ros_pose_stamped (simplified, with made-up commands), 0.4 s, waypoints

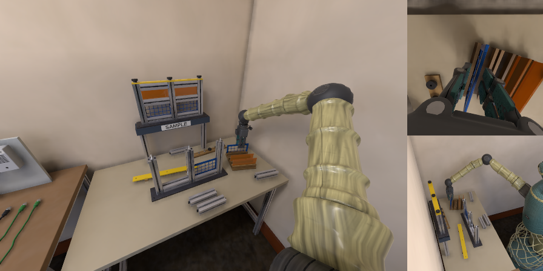R 724 -730 100, 0 0 -100, -92 40 0, 28. Base. Head -31 30. Camera 128 -48 678, 74 -44 -50, -51 -86 0
pose: {position: {x: 0.7244, y: -0.7297, z: 0.1000}, orientation: {x: 0.547, y: -0.837, z: -0.001, w: 0.000}}
gripper: {position: 0.0280}
base: {forward: 0.0000, left: 0.0000, turn_left: 0.000}
head: {pan: -0.540, tilt: 0.523}

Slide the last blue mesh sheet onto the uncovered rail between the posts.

pose: {position: {x: 0.7240, y: -0.7297, z: 0.1000}, orientation: {x: 0.550, y: -0.835, z: -0.002, w: -0.001}}
gripper: {position: 0.0000}
